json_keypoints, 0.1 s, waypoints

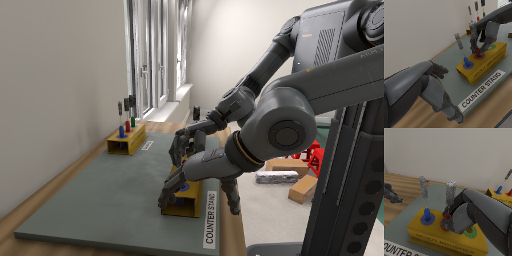R 546 201 101, 21 49 -85, 96 -27 8, 7, tips 17 33 123, 24 55 125, 6 58 125, -13 42 57. L 523 376 117, -2 -17 -99, -92 40 -5, 96, tips 17 13 122, 30 -110 122, 6 -106 126, -19 -115 118. Base. Camera 593 757 390, -10 -94 -32, -99 10 4
{"right": {"points": [521.3, 142.8, 202.5, 533.6, 204.6, 99.5, 559.4, 197.4, 101.8], "thumb": [17.0, 33.3, 123.3], "index": [24.2, 54.9, 124.7], "middle": [5.6, 58.3, 124.5], "ring": [-13.5, 42.2, 57.1]}, "left": {"points": [524.9, 395.6, 234.8, 469.6, 398.9, 113.6, 575.9, 352.8, 119.4], "thumb": [17.2, 12.6, 121.8], "index": [29.5, -110.3, 121.7], "middle": [5.6, -106.2, 125.8], "ring": [-18.8, -114.9, 118.4]}, "base": [0.0, 0.0, 0.000]}

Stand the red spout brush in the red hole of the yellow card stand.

{"right": {"points": [521.5, 144.4, 201.3, 536.9, 203.7, 97.6, 556.1, 198.3, 99.3], "thumb": [17.0, 35.7, 122.9], "index": [24.2, 54.0, 124.2], "middle": [5.6, 56.8, 124.0], "ring": [-13.5, 43.2, 56.1]}, "left": {"points": [525.1, 395.7, 234.1, 469.6, 398.5, 113.0, 576.2, 353.1, 118.7], "thumb": [17.3, 12.7, 121.8], "index": [29.8, -114.2, 119.4], "middle": [5.6, -106.8, 125.4], "ring": [-19.0, -115.0, 118.4]}, "base": [0.1, 0.0, -0.001]}
